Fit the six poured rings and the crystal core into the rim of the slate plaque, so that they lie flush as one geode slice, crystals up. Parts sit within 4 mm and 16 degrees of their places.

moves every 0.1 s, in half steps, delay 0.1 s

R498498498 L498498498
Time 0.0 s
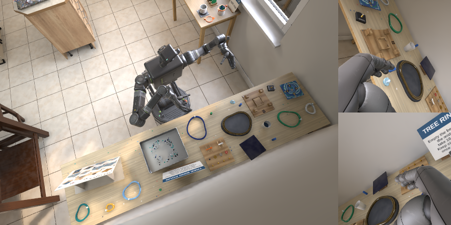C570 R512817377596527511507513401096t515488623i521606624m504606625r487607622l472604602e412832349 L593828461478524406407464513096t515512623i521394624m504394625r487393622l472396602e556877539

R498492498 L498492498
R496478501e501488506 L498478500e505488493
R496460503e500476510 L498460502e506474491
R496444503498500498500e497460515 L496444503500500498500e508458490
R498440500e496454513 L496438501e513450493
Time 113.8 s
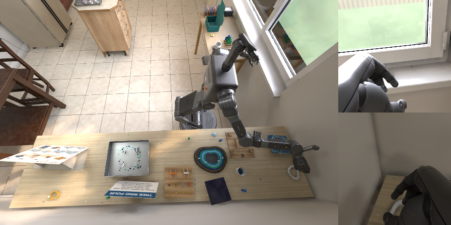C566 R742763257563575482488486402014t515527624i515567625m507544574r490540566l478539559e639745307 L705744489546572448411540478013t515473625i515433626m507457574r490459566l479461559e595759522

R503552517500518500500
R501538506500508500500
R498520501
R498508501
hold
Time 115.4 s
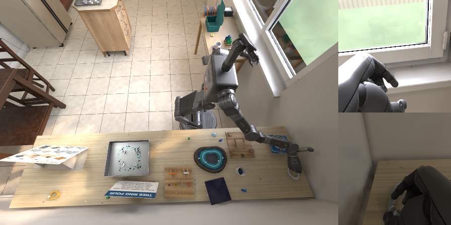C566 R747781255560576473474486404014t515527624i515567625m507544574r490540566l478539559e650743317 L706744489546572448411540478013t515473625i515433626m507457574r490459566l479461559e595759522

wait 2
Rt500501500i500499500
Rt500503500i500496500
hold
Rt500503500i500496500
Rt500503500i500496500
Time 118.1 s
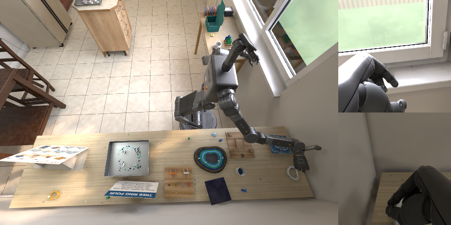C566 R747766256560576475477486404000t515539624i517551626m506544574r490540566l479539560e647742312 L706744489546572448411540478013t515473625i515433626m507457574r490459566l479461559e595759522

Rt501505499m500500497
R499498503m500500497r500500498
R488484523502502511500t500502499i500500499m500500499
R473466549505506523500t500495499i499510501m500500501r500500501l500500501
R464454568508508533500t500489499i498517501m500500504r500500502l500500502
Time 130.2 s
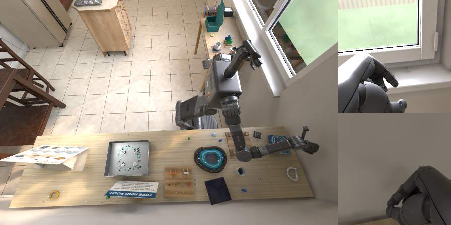C566 R735735295545584531583474450000t514538625i518550625m506544573r490540565l479539559e626740280 L706744477547572449412541476013t515473625i515433626m507457574r490459566l479461559e595759508

R503520475502528503500t500490500i498515502m500500501
R505528466502536503500t500487499i497521501r500500501l500500501
R507532461503540505500i498519501
R506532459503542505500t501494500i499510499
R506530459503542505500t501498500i500502498e518512517
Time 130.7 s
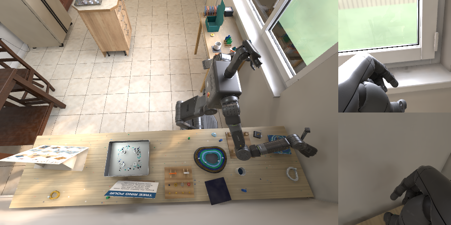C566 R736741287549585521568478430015t514526624i515569627m506544574r490540566l479539560e627744282 L706744477547572449412541476013t515473625i515433626m507457574r490459566l479461559e595759508

R507530461502542503500
R508528460502542503500t500501500
R508532460503542505500
R507532458503542505500
R508532460501542506500
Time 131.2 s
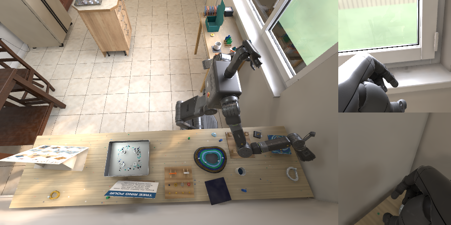C566 R738748277550586506541482410015t515526624i516568625m506544574r490540566l479539560e632747288 L706744477547572449412541476013t515473625i515433626m507457574r490459566l479461559e595759508

R507530461500542504500
R508530460500542504500
R507530458502542503500
R508530460503540505500
R508530460503542505500
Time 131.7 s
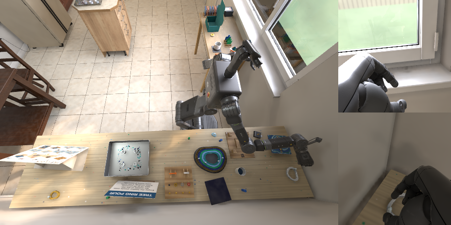C566 R740756266546588490509484402015t515526624i516568625m506544574r490540566l479539560e640748294 L706744477547572449412541476013t515473625i515433626m507457574r490459566l479461559e595759508

R507534461503540505500
R505548466502536503500
R504562472501528502500e526492519
R502558485501516502500
R502540492
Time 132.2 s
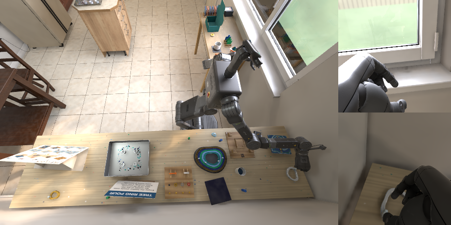C566 R741768258539590480481486403015t515526624i516568625m506544574r490540566l479539560e650745301 L706744478547572449412540476013t515473625i515433626m507457574r490459566l479461559e595759508

R500520500500502500500
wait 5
R499498498
hold
hold
R497498499
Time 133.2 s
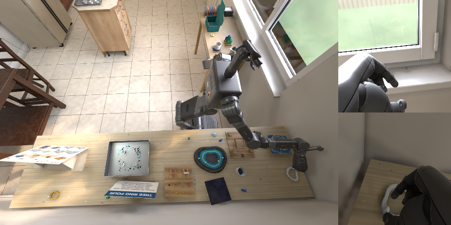C566 R741772258539590479479486403015t515526624i516568625m506544574r490540566l479539560e650745302 L706744477547572449412540476013t515473625i515433626m507457574r490459566l479461559e595759507

hold
hold
R495484508
R492474514500498500500
R492486514
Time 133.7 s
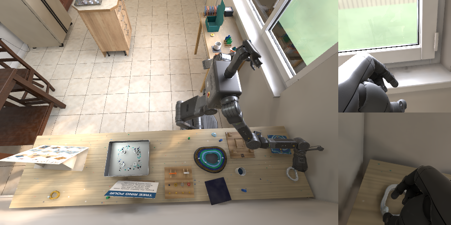C566 R741770258539590479479486403015t515526624i516568625m506544574r490540566l479539560e650746302 L706744477547572449412540476013t515473625i515433626m507457574r490459566l479461559e595759507

R495512508
R499520503
hold
hold
hold
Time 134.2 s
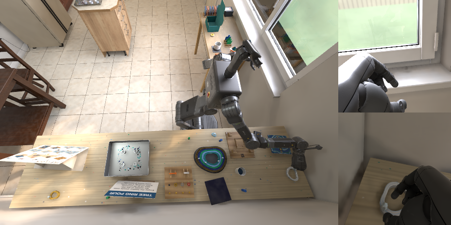C566 R740771260539590479480486403015t515526624i516568625m506544574r490540566l479539560e649747302 L706744477547572449412540476013t515473625i515433626m507457574r490459566l479461559e595759507

R500510488
R502524480
R503532475498500501500
R505532478
R507528484
R508524493
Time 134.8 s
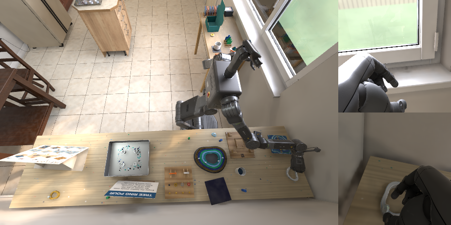C566 R741777256538590479480486403015t515526624i516568625m506544574r490540566l479539560e649747302 L706744477547572449412540476013t515473625i515433626m507457574r490459566l479461559e595759507

R506518499
R505516501
R503510501
hold
hold
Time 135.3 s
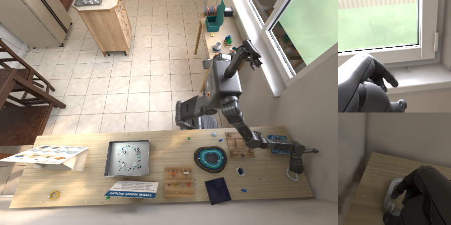C566 R742782255539590479480486403015t515526624i516568625m506544574r490540566l479539560e650746303 L706744477547572449412540476013t515473625i515433626m507457574r490459566l479461559e595759507

Rt500502500i499499500
Rt500504500i499497500
hold
Rt500504500i500497500
Rt500504500i500496500
hold
Rt500504500i500496500
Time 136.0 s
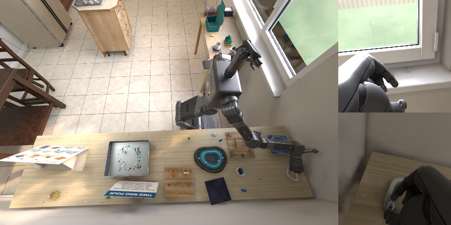C566 R742782255539590479480486403008t515531624i515565625m506544574r490540566l479539560e650747303 L706744477547572449412540476013t515473625i515433626m507457574r490459566l479461559e595759507

Rt500504500i501496500
Ri501496500
Rt500504500i501496500
Rt500501500i500499500
Rt500505498i500495498m500500499r500500499l500500499
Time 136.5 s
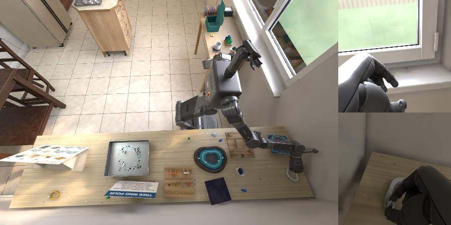C566 R742782255539590479480486403001t515536625i516560626m506544574r490540566l479539560e650747303 L706744477547572449412540476013t515473625i515433626m507457574r490459566l479461559e595759507

Rt501510496i501490496m500500497r500500497l500500497
Rt501513495i502486495l501500497
Rm500500497r500500497
Rm500500497r500500497l501501497
R500496500m500500497
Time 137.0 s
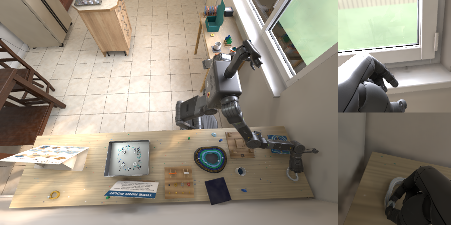C566 R742782255539590479480486403000t515537624i516558625m506544571r490540563l479539557e650747303 L706744477547572449412540476013t515473625i515433626m507457574r490459566l479461559e595759507

R500490500m500500497r500500497
R500480500m500500497r500500497l500500498
R499462498
R500444500500498500500m500500497r500501497l500500498
R499418505500494500500
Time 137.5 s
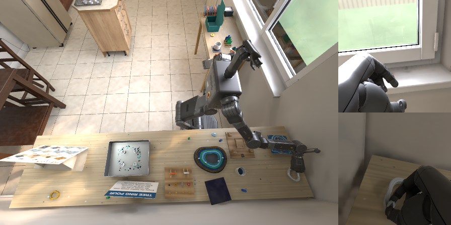C566 R742777255539590479480486403000t515537624i516558625m506544567r490540559l479540553e651746303 L706744477547572449412540476013t515473625i515433626m507457574r490459566l479461559e595759507

R497402514500486500500m500500497l500501498e490486471
R492414526501476497500
R488446538502464499500m500501498r499501499
R486474543502460499500
R488480542500456500500
